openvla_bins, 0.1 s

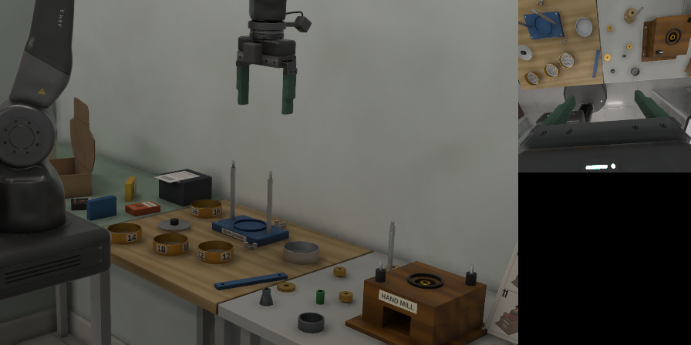R 11 -131 1587, -3 97 25, 68 20 -70, 110. Base. Camera 658, 3 -97 -25

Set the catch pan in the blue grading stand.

131 135 137 128 122 127 229 128 128 128
